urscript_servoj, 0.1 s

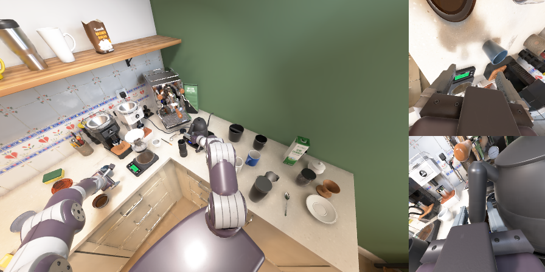R joints 36 69 48 28 -54 -55 48, 650 -433 101, 98 11 -19, 5 -94 -32, 46. L joints -3 33 70 33 63 10 44, 643 123 108, 61 -19 -77, 79 24 57, 94. Torso joints 869. Base. Head -40 46. Camera 5 -53 846, 53 -45 -72, -64 -77 0
servoj([0.6275, 1.1992, 0.8445, 0.4828, -0.9430, -0.9629, 0.8311]) # right
rq_move(131) # right
servoj([-0.0515, 0.5827, 1.2237, 0.5762, 1.0980, 0.1755, 0.7680]) # left
rq_move(0) # left
set_torso([0.869])
set_base([0.000, 0.000, 0.0000])
set_head([-0.6988, 0.8045])

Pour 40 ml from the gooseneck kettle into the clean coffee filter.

servoj([0.6267, 1.2022, 0.8436, 0.4814, -0.9411, -0.9627, 0.8300]) # right
